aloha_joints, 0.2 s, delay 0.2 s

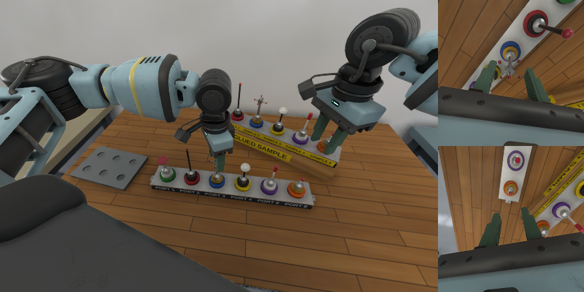R joints 123 18 -89 82 -79 97 115, 525 -65 238, 0 -1 -100, 77 64 -1, 36. L joints 115 41 -94 110 93 -87 -157, 457 173 136, 0 -1 -100, 72 70 -1, 50. Torso joints 452. Base. Head 24 45. Camera 161 33 519, 65 29 -71, 41 -91 0
[2.007, 0.723, -1.642, 1.921, 1.616, -1.521, -2.748, 0.45, 2.148, 0.313, -1.556, 1.426, -1.386, 1.685, 1.999, 0.32, 0.452, 0.000, 0.000, 0.000, 0.418, 0.786]

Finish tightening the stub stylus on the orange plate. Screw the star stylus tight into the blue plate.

[2.141, 0.713, -1.575, 1.886, 1.763, -1.638, -2.763, 0.45, 2.147, 0.313, -1.557, 1.425, -1.387, 1.684, 1.998, 0.32, 0.453, 0.000, 0.000, 0.000, 0.418, 0.786]
